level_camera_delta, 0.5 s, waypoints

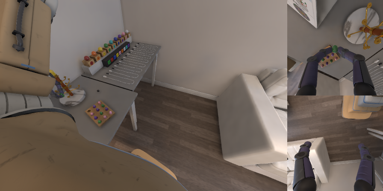R 487 284 -7, 0 100 0, -85 0 53, 126, tips 0 -74 146, 0 74 147. L -468 409 353, 0 100 0, -32 0 95, 10, tips 0 14 146, 0 -13 146. Base. Head 32 50. Camera 586, 0 77 64, 100 0 0

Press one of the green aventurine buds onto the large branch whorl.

R500500500 L395477522499480500490t500482491i500525487 B500500500 E499500
